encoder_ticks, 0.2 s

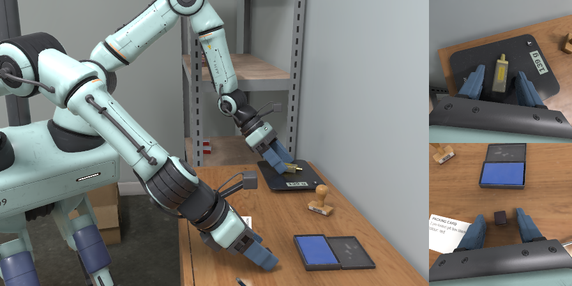R joints -29 68 -15 65 61 25 84, 520 186 758, 31 63 -71, 90 -43 0, 58. L joints 45 24 -7 118 140 29 12, 313 530 774, 64 28 -71, 40 -92 0, 58. Torso joints 284. Camera 901 -285 1171, -69 65 -32, 68 73 0
1716,2827,1876,2790,2743,2335,3000,58,2556,2319,1964,3396,3642,2374,2187,58,284

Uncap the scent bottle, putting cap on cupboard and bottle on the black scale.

1716,2825,1876,2793,2743,2335,2999,58,2556,2316,1965,3396,3641,2371,2188,58,284
